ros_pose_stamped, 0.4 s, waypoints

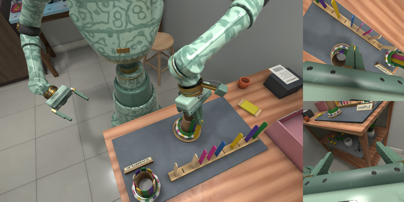R 325 -242 847, 50 80 -33, 83 -55 -6, 110. L 541 240 999, 32 25 -91, 62 -78 0, 0. Base. Camera 803 70 1495, -59 4 -81, 12 99 -4
right_pose: {position: {x: 0.3247, y: -0.2415, z: 0.8470}, orientation: {x: -0.726, y: -0.371, z: -0.497, w: 0.297}}
right_gripper: {position: 0.1100}
left_pose: {position: {x: 0.5414, y: 0.2400, z: 0.9987}, orientation: {x: -0.923, y: -0.322, z: -0.198, w: 0.068}}
left_gripper: {position: 0.0004}
base: {forward: 0.0000, left: 0.0000, turn_left: 0.000}

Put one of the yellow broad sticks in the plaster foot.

right_pose: {position: {x: 0.3240, y: -0.2411, z: 0.8472}, orientation: {x: -0.726, y: -0.371, z: -0.497, w: 0.297}}
left_pose: {position: {x: 0.5075, y: 0.2024, z: 0.9954}, orientation: {x: -0.881, y: -0.427, z: -0.182, w: 0.087}}
base: {forward: -0.0001, left: 0.0001, turn_left: 0.000}
